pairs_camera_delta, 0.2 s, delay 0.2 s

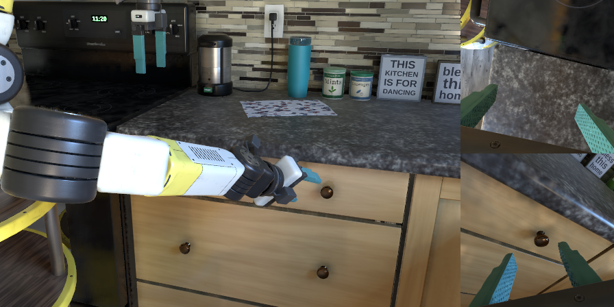R 162 75 1004, 58 16 80, 69 -61 -38, 60. L -214 -238 1223, -1 94 33, 30 -31 90, 110. Camera 484, 1 -94 -33

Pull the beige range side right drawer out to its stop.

R: position x=+6 y=+4 z=+5 rotation rx=+1.9 ry=+1.7 rz=+0.1 | L: position x=+0 y=+0 z=+0 rotation rx=+0.0 ry=+0.0 rz=-0.1
